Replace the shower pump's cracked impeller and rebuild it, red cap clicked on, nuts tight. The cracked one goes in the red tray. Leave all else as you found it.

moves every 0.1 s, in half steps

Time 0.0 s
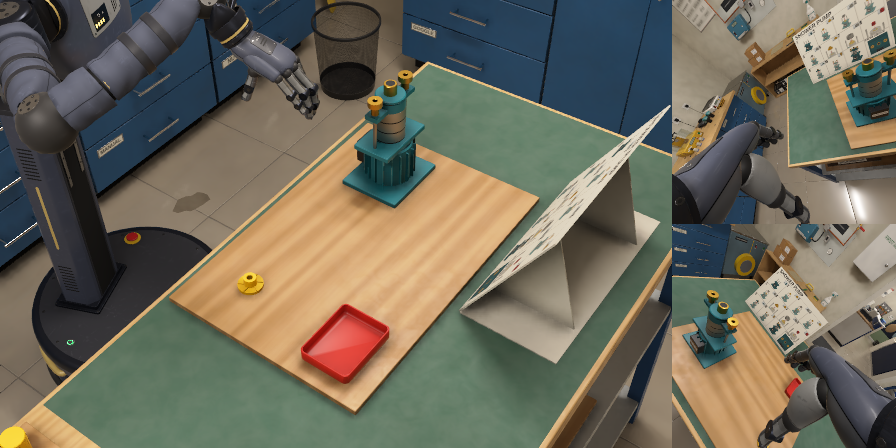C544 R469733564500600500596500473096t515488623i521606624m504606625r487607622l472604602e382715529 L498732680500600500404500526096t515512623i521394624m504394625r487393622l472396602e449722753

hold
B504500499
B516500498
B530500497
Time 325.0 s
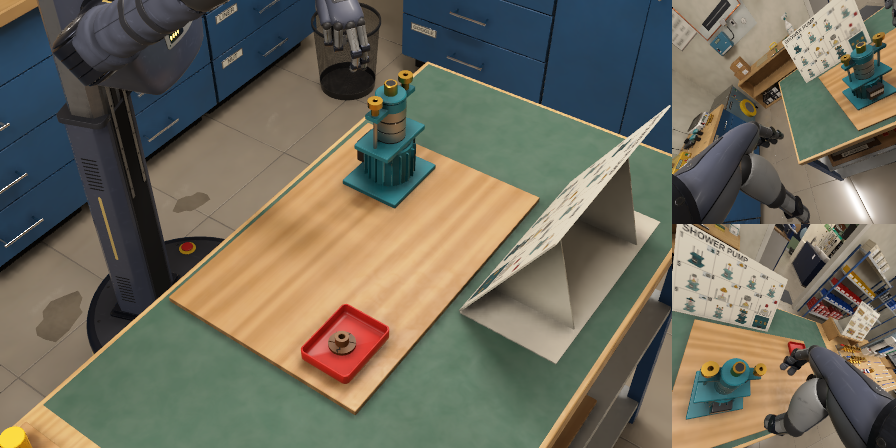C544 R497736602501600500536500407068t515505624i524588625m506588625r490540565l478539559e442673560 L503732700500600500411500545096t515512623i521394624m504394625r487393622l472396602e450721776

R431486475499478503500e439468455
R458492483
R482496491501496502500
R496498497
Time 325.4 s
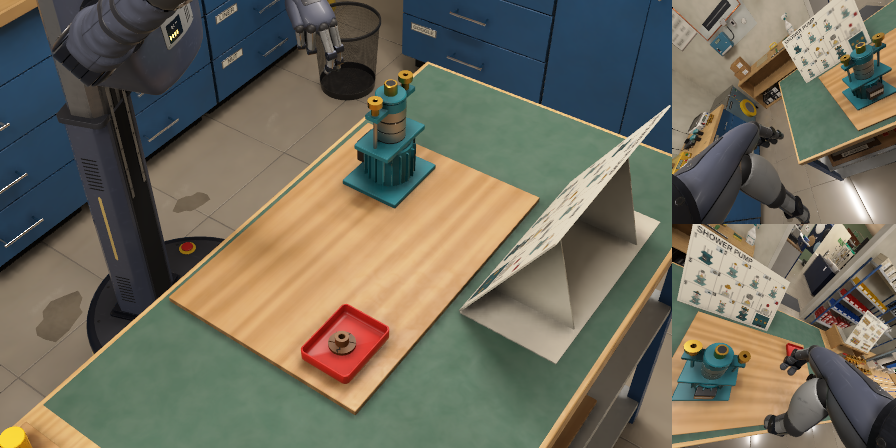C544 R486734598500600500546500411068t515505624i524588625m506588625r490540566l478539559e434668553 L503732700500600500411500545096t515512623i521394624m504394625r487393622l472396602e450721776

hold
hold
R498500501
hold
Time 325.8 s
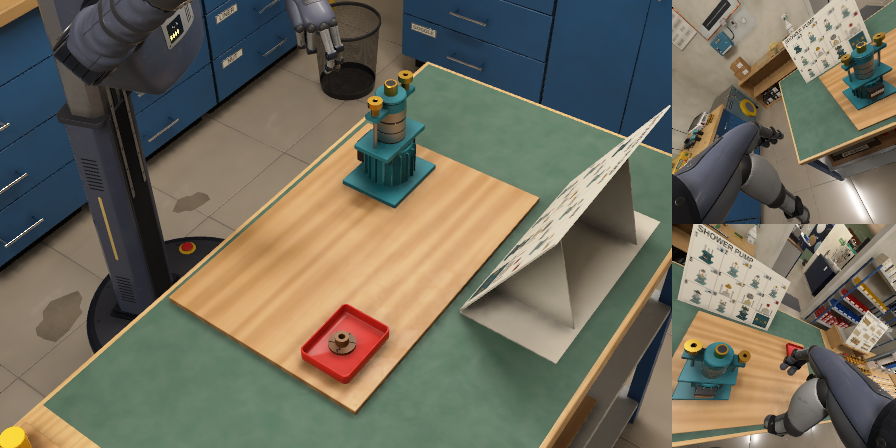C544 R486733598500600500546500411068t515505624i524588625m506588625r490540566l478539559e433668553 L503732700500600500411500545096t515512623i521394624m504394625r487393622l472396602e450721776

hold
hold
hold
hold
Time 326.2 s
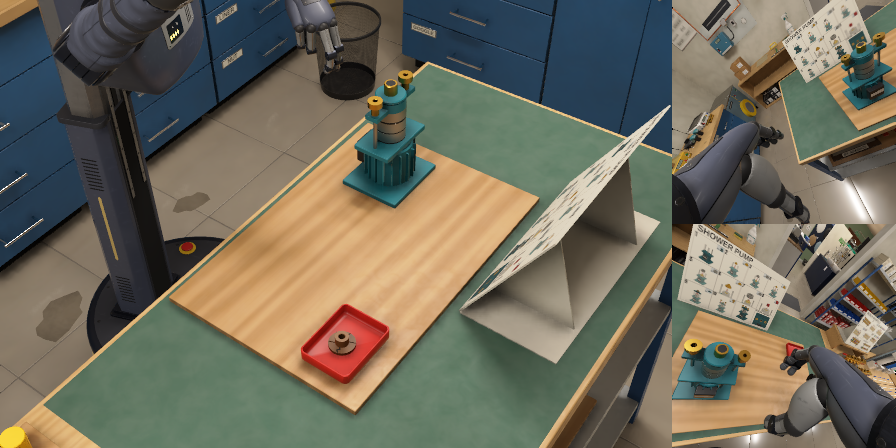C544 R486733598500600500546500411068t515505624i524588625m506588625r490540566l478539559e433668553 L503732700500600500411500545096t515512623i521394624m504394625r487393622l472396602e450721776

hold
hold
hold
hold
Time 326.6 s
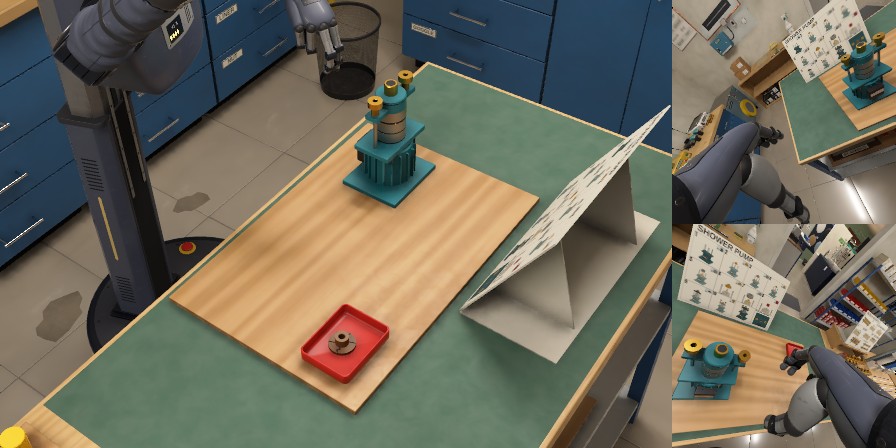C544 R486733598500600500546500411068t515505624i524588625m506588625r490540566l478539559e433668553 L503732700500600500411500545096t515512623i521394624m504394625r487393622l472396602e450721776

done
